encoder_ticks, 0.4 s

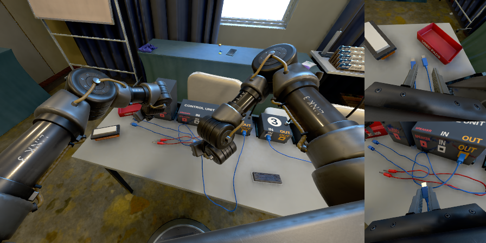R joints 96 13 -127 135 -71 -58 17, 463 -133 68, 62 17 -77, 26 -97 0, 15. L joints 92 -10 -130 59 -74 -17 27, 688 131 68, 51 46 -73, 67 -74 0, 36. Torso joints 697. Base. Head -9 48. Camera 128 -13 611, 66 -11 -74, -16 -99 0
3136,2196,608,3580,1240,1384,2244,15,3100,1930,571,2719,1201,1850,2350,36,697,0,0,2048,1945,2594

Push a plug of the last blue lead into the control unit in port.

3136,2382,567,3652,1270,1322,2175,0,3102,1930,572,2721,1198,1850,2352,36,696,0,0,2048,1946,2595
